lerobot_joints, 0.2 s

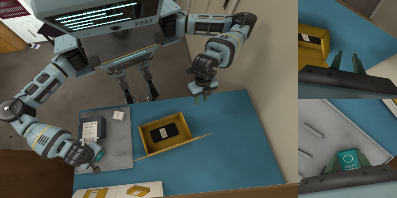R joints 130 57 -108 101 -86 80 8, 516 -333 21, 0 0 -100, 56 -83 0, 54. L joints 129 57 -85 125 84 -90 65, 480 241 139, 34 0 -94, 4 100 1, 32. Torso joints 379. Base. Camera 647 -31 798, -38 6 -92, 36 93 -9
{"right_j1.pos": 130.0, "right_j2.pos": 57.2, "right_j3.pos": -108.0, "right_j4.pos": 100.9, "right_j5.pos": -85.8, "right_j6.pos": 80.1, "right_j7.pos": 8.1, "right_grip.pos": 49, "left_j1.pos": 129.0, "left_j2.pos": 56.9, "left_j3.pos": -85.1, "left_j4.pos": 124.7, "left_j5.pos": 83.6, "left_j6.pos": -90.1, "left_j7.pos": 65.3, "left_grip.pos": 29, "t1.pos": 378.6, "forward.pos": 0.0, "left.pos": 0.0, "turn_left.pos": 0.0}

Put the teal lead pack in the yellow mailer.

{"right_j1.pos": 131.7, "right_j2.pos": 54.8, "right_j3.pos": -106.1, "right_j4.pos": 96.3, "right_j5.pos": -83.2, "right_j6.pos": 83.4, "right_j7.pos": 5.8, "right_grip.pos": 40, "left_j1.pos": 129.0, "left_j2.pos": 57.0, "left_j3.pos": -85.0, "left_j4.pos": 124.7, "left_j5.pos": 83.6, "left_j6.pos": -90.0, "left_j7.pos": 65.2, "left_grip.pos": 29, "t1.pos": 378.6, "forward.pos": -0.1, "left.pos": 0.0, "turn_left.pos": 0.0}
